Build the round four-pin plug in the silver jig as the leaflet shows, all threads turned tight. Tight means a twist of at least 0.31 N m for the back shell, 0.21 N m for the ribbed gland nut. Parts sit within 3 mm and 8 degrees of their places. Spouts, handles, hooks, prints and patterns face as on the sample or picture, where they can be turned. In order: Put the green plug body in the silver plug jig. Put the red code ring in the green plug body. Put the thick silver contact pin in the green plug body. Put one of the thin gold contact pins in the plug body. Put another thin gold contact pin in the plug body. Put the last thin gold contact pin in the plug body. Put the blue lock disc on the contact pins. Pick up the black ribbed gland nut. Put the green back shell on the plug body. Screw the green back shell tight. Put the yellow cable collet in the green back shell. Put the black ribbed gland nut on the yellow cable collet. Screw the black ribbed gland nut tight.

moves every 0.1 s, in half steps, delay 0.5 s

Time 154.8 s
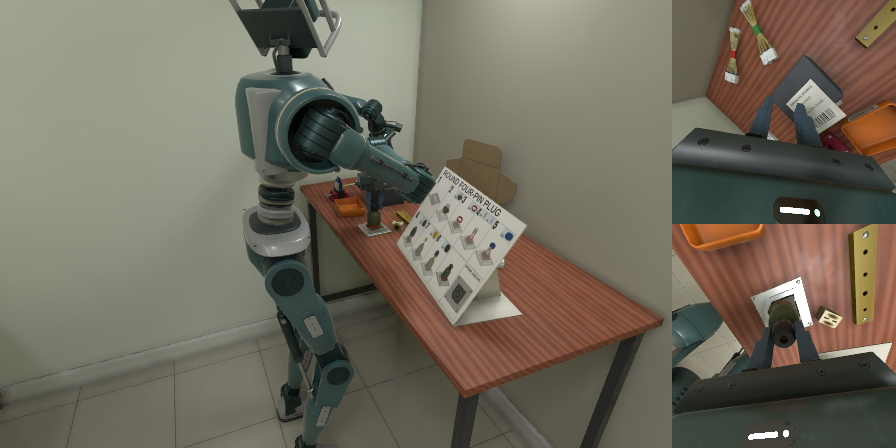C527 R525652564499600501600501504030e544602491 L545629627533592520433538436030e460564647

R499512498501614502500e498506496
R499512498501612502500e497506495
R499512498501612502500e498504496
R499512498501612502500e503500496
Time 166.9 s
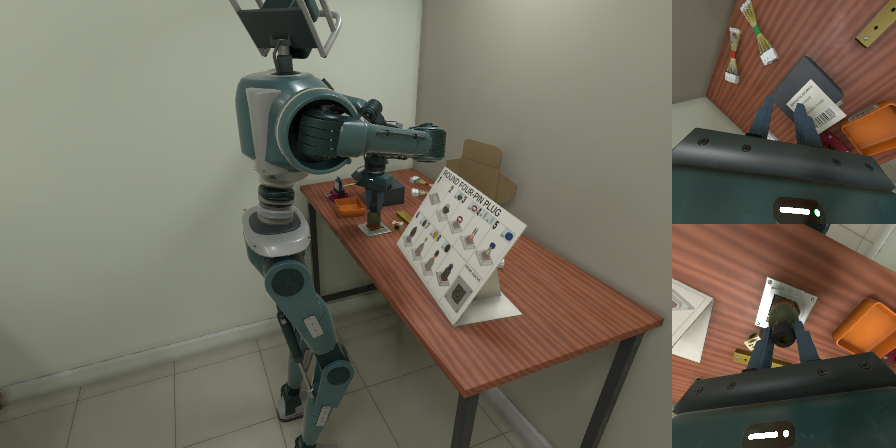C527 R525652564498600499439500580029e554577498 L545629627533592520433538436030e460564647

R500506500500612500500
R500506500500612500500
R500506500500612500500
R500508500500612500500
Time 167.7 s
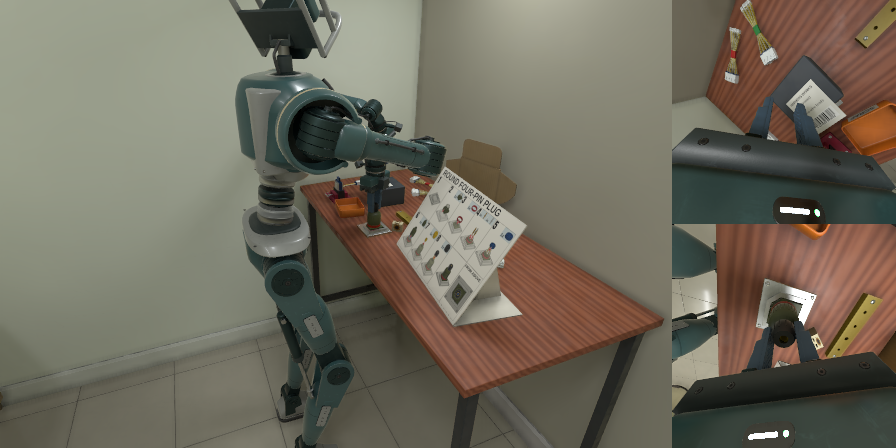C527 R525652564498600500578501563029e553585495 L545629627533592521433538436030e460565647

R500508500497612499500e481536494
R500508500497612499500
R500508500498612501500
R502508499500612500500
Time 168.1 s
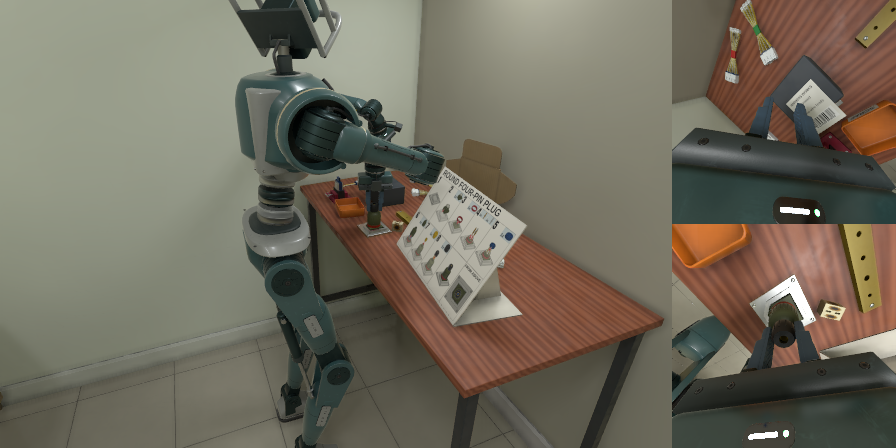C527 R525652564498600500597502476029e551590494 L545629627533592521433538436030e460565647

R501508497497610499500
R501508497497610499500
R501508497498612501500
R501508497498612501500
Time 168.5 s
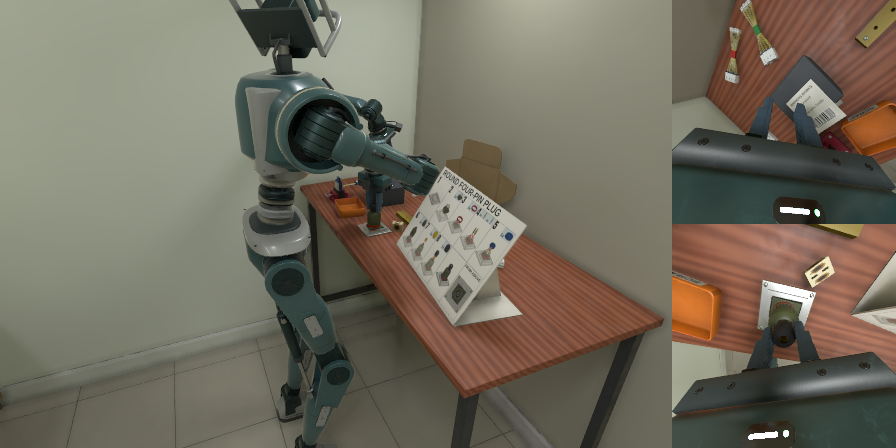C527 R525652565499600500557501418029e548596493 L545629627533592521433538436030e460564647

R499510498497612499500e466540500
R498508496498606501512
R498506496498570501500
R498504496496524502500
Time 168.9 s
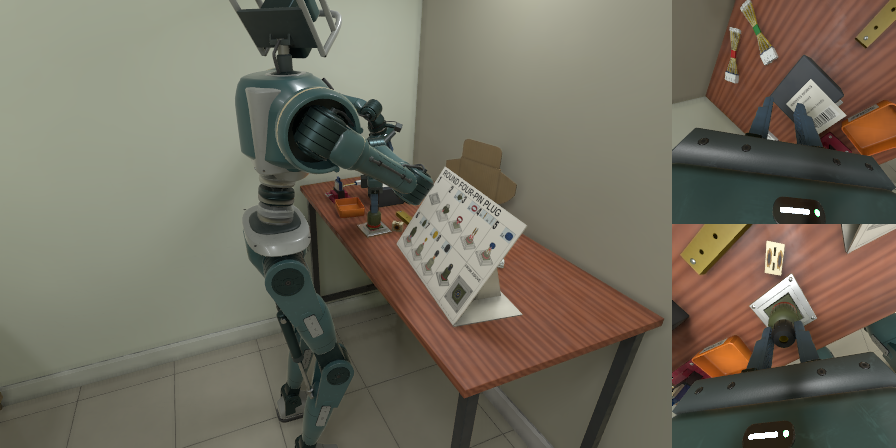C527 R525652565499600501479500402029e544602492 L545630627533592520433538436030e460564647

R500498500498470501500
R501498502500428500500
R501500502501410502500
R500500500501406502500
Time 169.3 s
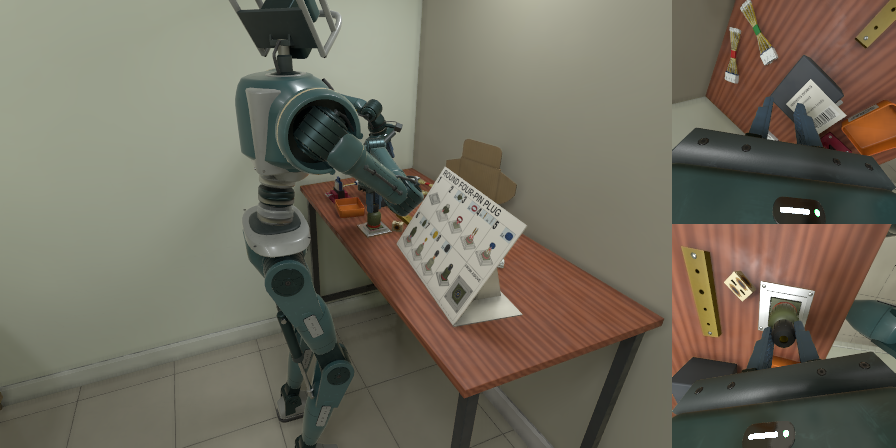C527 R525653564499600499420499440041e538609491 L545630627533592520433538436030e460565647

R502498499501406502500
R502498499501406502500
R501500502501406502500
R501500502502406499500
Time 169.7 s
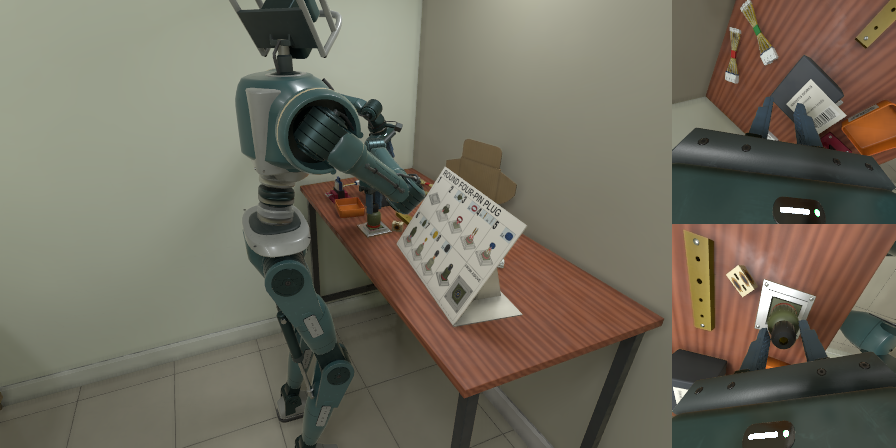C527 R525653564499600499452499413041e541605492 L545629627533592520433538436030e460564647

R500500500502406499500
R500500500501406502500
R500498500501406502500
R501498502500412500479
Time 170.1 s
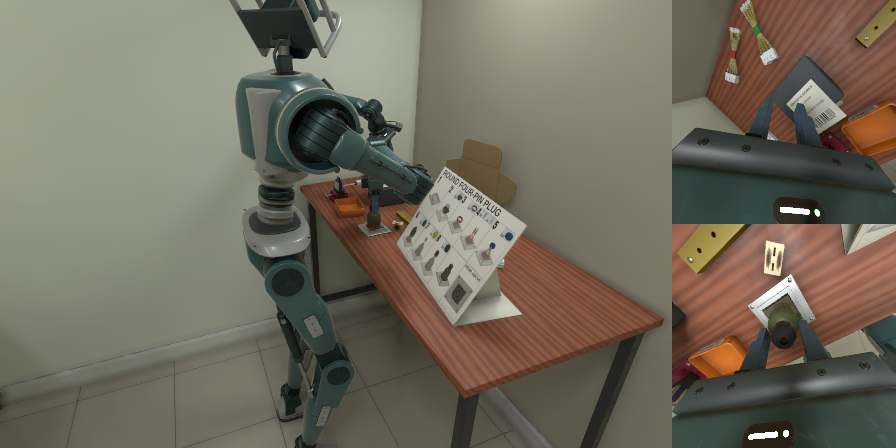C527 R525653564499600500519500402041e546599492 L545629627533592521433538436030e460564647

R500500500500442500500
R498500501500474500500
hold
hold
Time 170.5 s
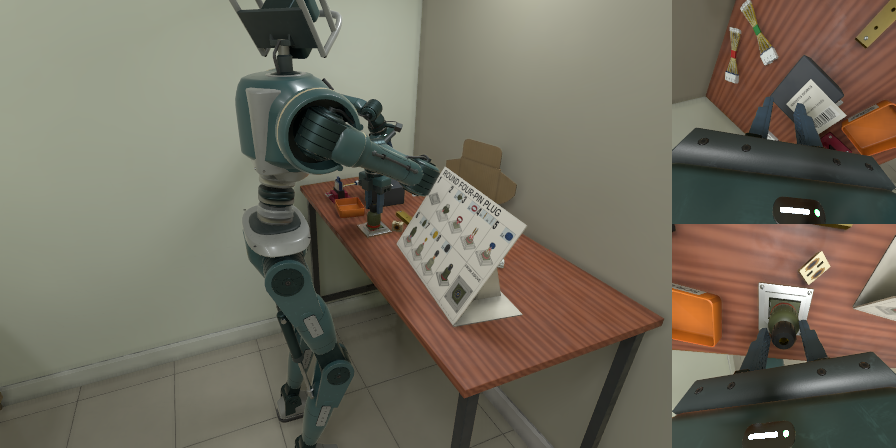C527 R525653564499600500582501443041e549594493 L545630627533592520433538436030e460564647

hold
hold
R500500500500538500500
R500502500500576500500
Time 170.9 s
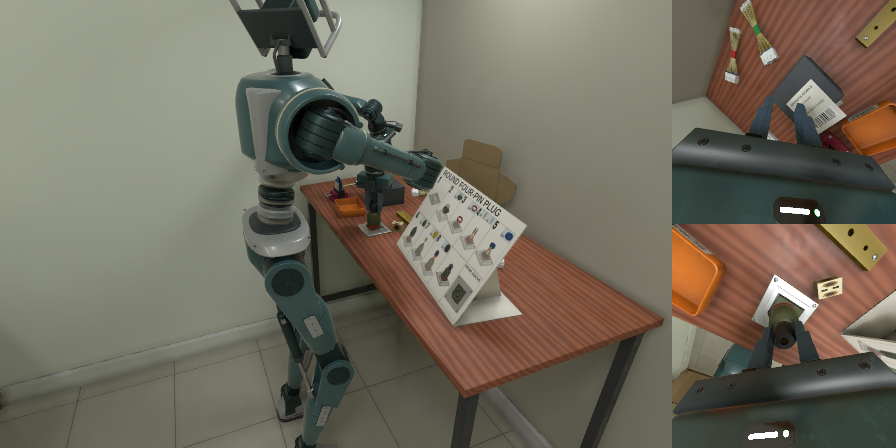C527 R525653564499600500592501460029e550592494 L545630627533592520433538436030e460564647

R499502498500594500500
R499504498498596501500e483532493
R499504498498596501500
R500500500500488500500
hold
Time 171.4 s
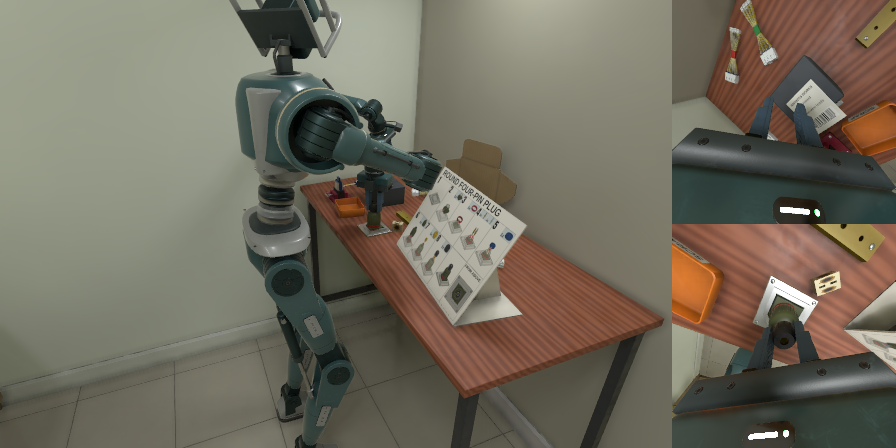C527 R525653565499600500572501431029e549594493 L545630627533592520433538436030e460564647

hold
hold
hold
R500500500500530500500
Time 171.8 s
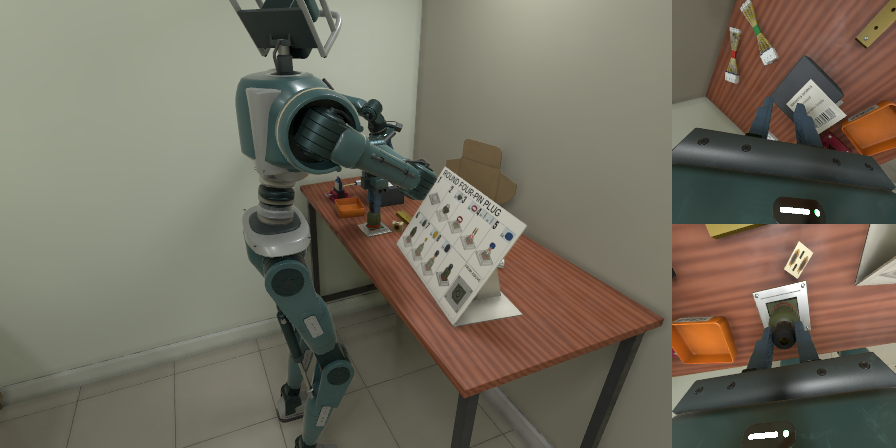C527 R525653565499600500555501416029e547597493 L545630627533592520433538436030e460564647

R500502500500558500500
R499502498500548500500
hold
hold
hold
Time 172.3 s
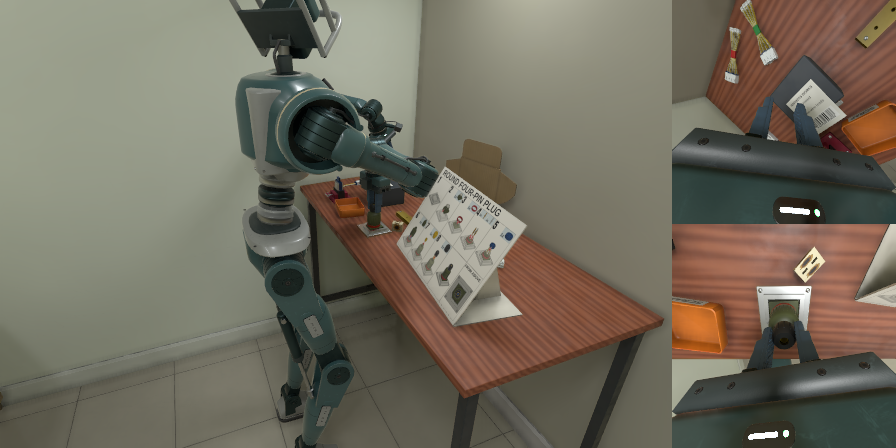C527 R525653565499600500554501416029e547597493 L545630627533592520433538436030e460564647

R500502500500506500513
hold
hold
hold
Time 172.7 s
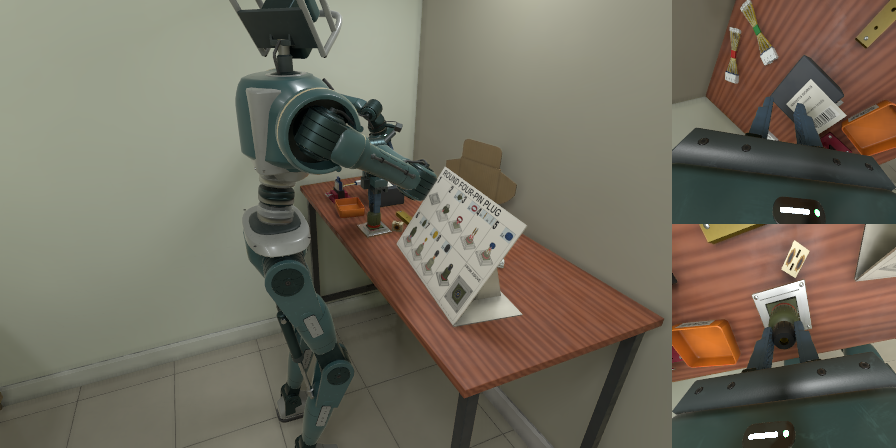C527 R525653565499600501533501405029e547598492 L545630627533592520433538436030e460564647

R500492500
R498480501
R500462500
R500444500
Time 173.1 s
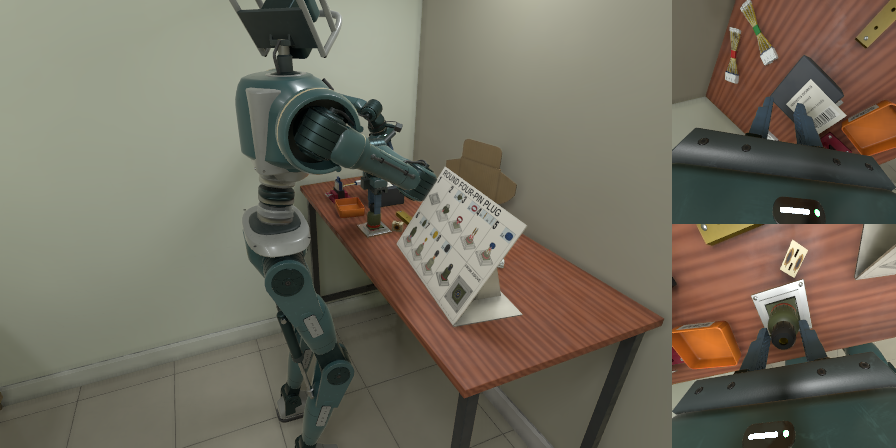C527 R525653564499600500531501405042e547598492 L545630627533592520433538436030e460564647

R498438496505490497500
R493444488514474493500
R494454480519462490500
R495464478520458487500
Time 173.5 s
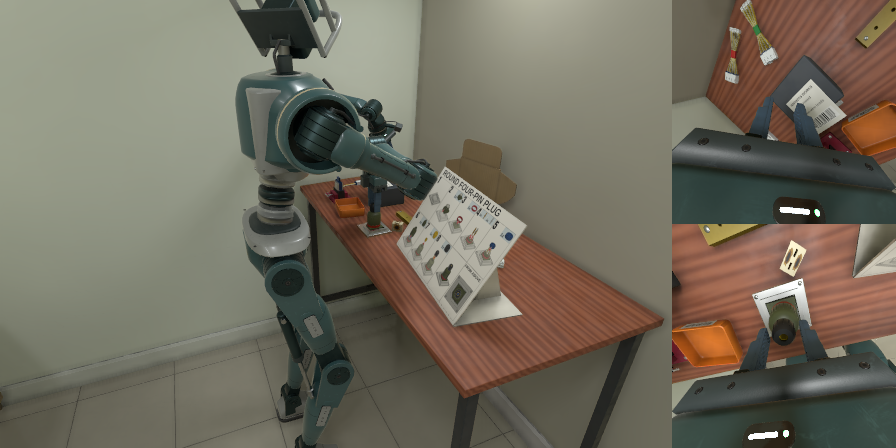C527 R525647565499600501530501405042e547597493 L545630627533592520433538436030e460564647

R493472479519460485500
R492476481518462484500
R494478485516468487500
R496484488509478491500
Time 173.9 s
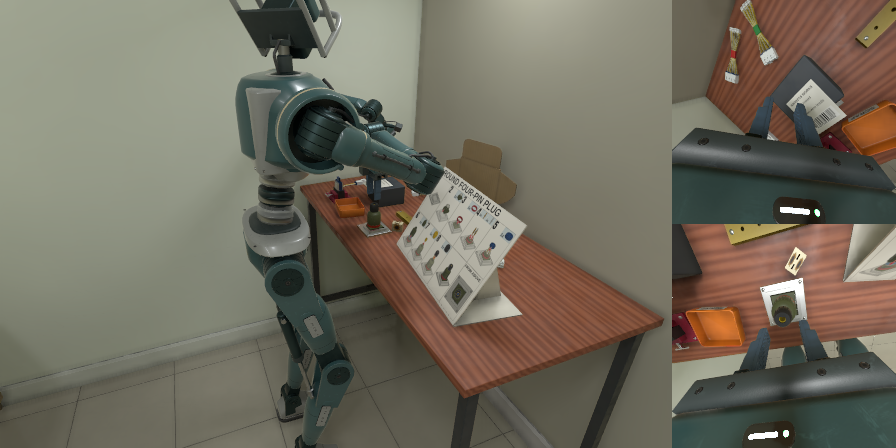C527 R524636562504599512549508413042e552592489 L545629627533592520433538436030e460564647

R499492494504488495500
hold
hold
hold
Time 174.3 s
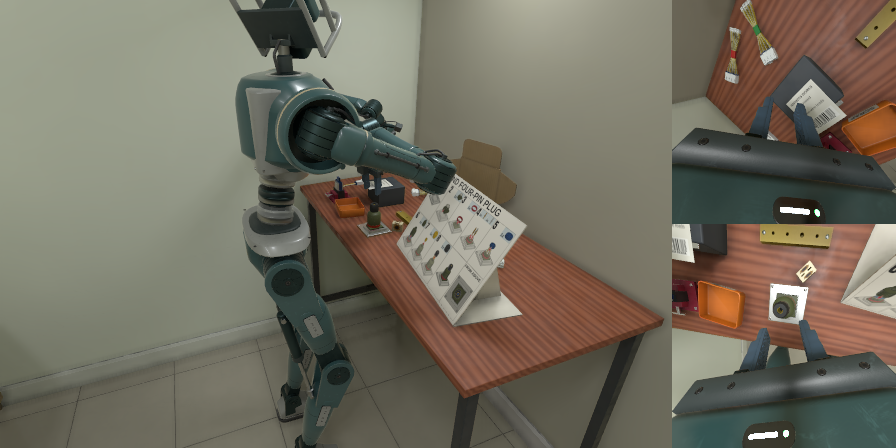C527 R523631558509596525569512428042e556589481 L545630627533592520433538436030e460564647

hold
hold
hold
hold
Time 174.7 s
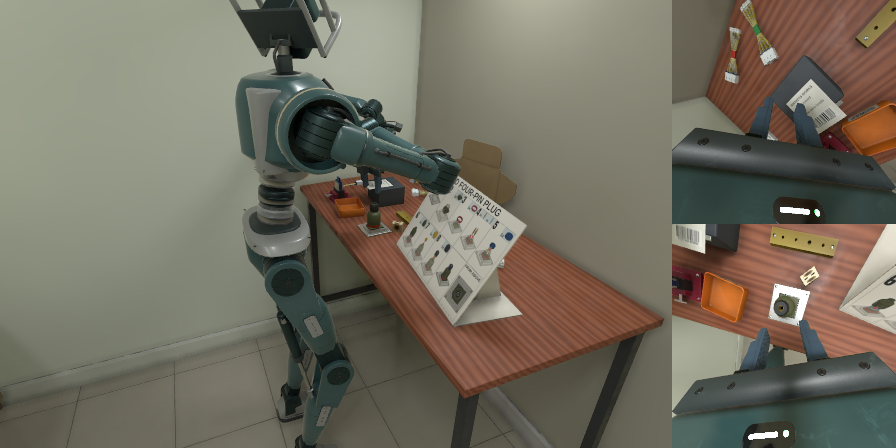C527 R523630557510596528573512433042e557589479 L545630627533592520433538436030e460564647

hold
hold
hold
hold
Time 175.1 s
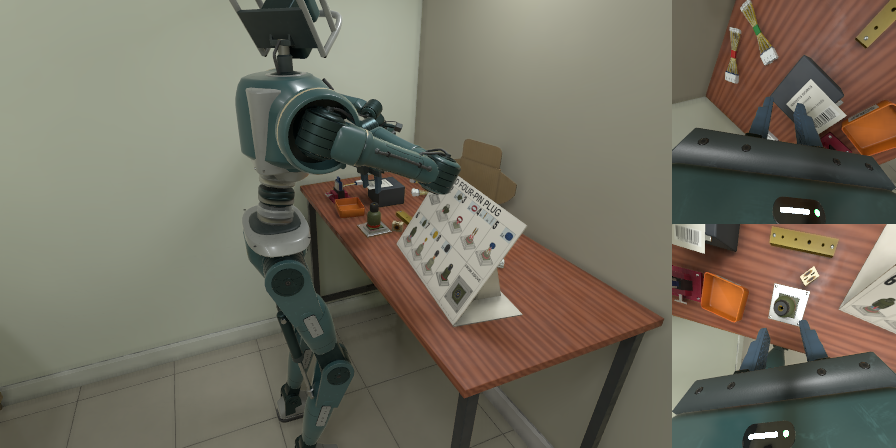C527 R522630557510596528573512432042e557589479 L545630627533592520433538436030e460564647

hold
hold
hold
hold
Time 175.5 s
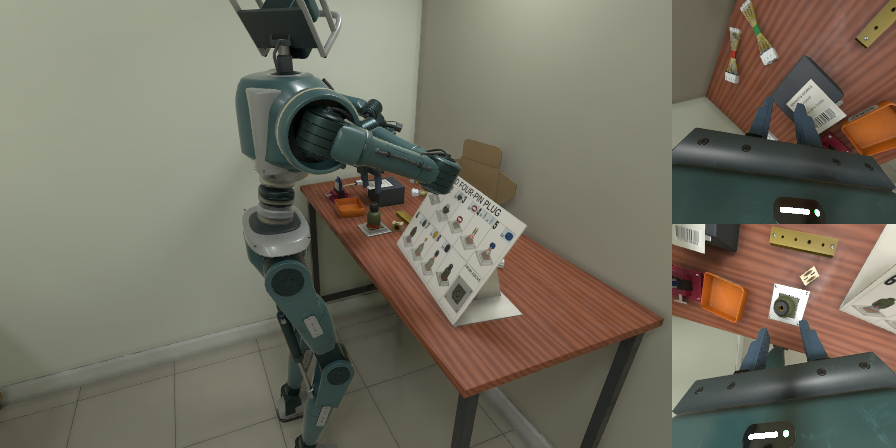C527 R522630557510596528573512432042e557589480 L545630627533592520433538436030e460564647

done
